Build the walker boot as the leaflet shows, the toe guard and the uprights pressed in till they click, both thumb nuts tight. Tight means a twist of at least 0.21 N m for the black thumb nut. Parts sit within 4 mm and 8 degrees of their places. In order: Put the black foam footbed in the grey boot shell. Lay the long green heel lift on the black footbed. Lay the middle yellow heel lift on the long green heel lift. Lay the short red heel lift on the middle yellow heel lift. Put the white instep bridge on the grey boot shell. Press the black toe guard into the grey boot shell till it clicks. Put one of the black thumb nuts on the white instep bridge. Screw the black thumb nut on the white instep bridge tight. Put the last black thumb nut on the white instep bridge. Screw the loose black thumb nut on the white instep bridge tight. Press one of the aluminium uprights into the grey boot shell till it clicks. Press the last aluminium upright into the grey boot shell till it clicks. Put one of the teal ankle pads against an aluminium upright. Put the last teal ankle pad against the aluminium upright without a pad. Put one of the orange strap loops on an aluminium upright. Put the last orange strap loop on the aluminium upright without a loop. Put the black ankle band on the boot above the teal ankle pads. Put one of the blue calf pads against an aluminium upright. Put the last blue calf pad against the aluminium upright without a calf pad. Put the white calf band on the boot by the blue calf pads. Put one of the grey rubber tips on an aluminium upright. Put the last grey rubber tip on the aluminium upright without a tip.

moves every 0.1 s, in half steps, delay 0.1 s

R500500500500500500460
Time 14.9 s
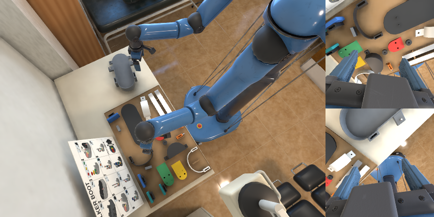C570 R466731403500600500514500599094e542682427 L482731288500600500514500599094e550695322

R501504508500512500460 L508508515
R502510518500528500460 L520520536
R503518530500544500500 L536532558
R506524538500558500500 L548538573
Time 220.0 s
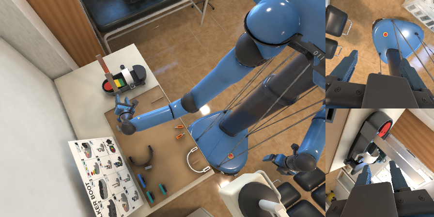C570 R441740351471547583420440506043e533707330 L643758260500600500423500563094e694696322

R526514419440532524500
R530510408440534520500
R534504400439536515500
R537500391439536509500
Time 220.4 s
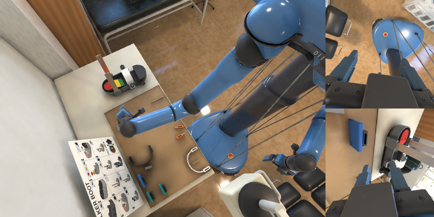C570 R447744333477576561440439553043e534707328 L643758260500600500423500563094e694696322

R538504385440534504500
R540512385444534500500
R540528385447536496500
R542542385449536489500
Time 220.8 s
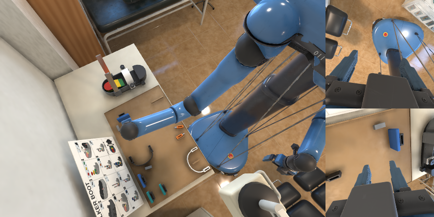C570 R456745308486595527462469587043e535707326 L643758260500600500423500563094e694696322

R546550384452540483500
R550550384455542477500
R552544388457544472500
R557536391458548468500
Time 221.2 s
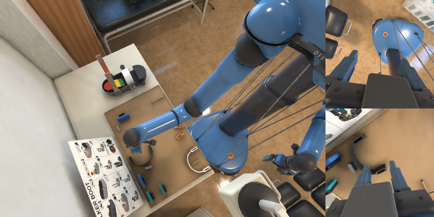C570 R466755283501600494490506599043e535706324 L643758260500600500423500563094e694696322

R562526399464550462500
R562516405467550457500
R559508411471548455500
R556504418475548450500
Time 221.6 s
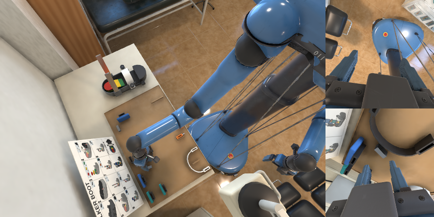C570 R480761260520591463531529590043e536706323 L643758260500600500423500563094e694696322

R552496424478548448500
R549492430482546448500
R544490439486542447500
R537488448489538449500
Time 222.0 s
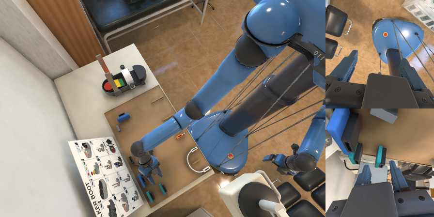C570 R491760242534572440571522567043e537706321 L643758260500600500423500563094e694696322

R524488461492528461500
R514494476495518474500
R505496489497510488500
hold
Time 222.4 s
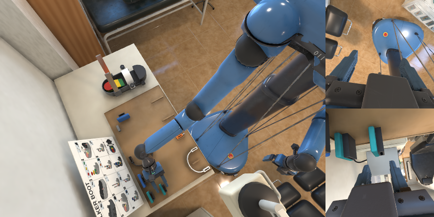C570 R497758233540557428587501549043e538706320 L643758260500600500423500563094e694696322

R500500502
hold
R500504500
R502524500500498500500
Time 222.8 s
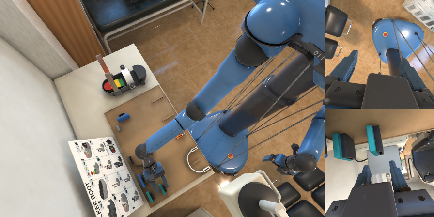C570 R498757233539556427588500548043e538707321 L643758260500600500423500563094e694696322

R502542500
R502550500500498500500
R500548502
R500532500
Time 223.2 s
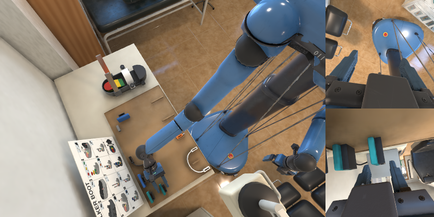C570 R498765233541556428587500549043e536705319 L643758260500600500423500563094e694696322

R500516500
hold
hold
R500500502500500500460
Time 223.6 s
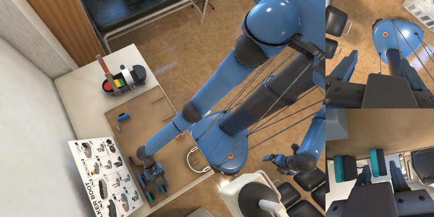C570 R498770233540556428587500549043e533703317 L643758260500600500423500563094e694696322

R500500502500500500460
R500500500500500500460
hold
R500500500500500500467
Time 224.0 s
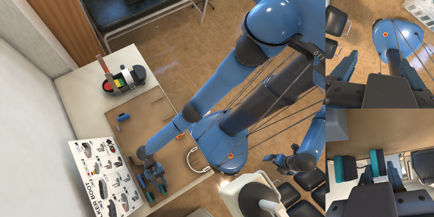C570 R498770233540556428587500549027e534703317 L643758260500600500423500563094e694696322

hold
R500496500
R500486500
R500472500
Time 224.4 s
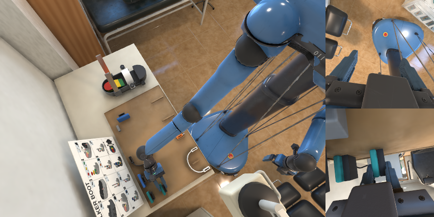C570 R498770233540556427587500549026e534703317 L643758260500600500423500563094e694696322

R500458500
R502450500
R502458500
R502470500
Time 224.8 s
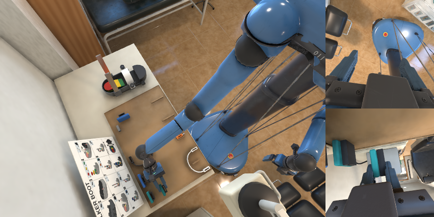C570 R498760233540556428587500549026e537706320 L643758260500600500423500563094e694696322

R500484500
hold
hold
hold
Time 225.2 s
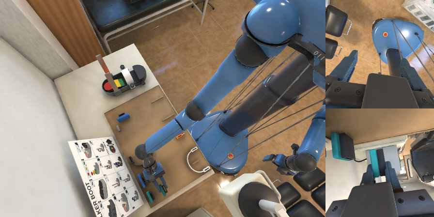C570 R498758233541556428587500549026e538707320 L643758260500600500423500563094e694696322

R492482517
R482462534
R473446549
R466438558
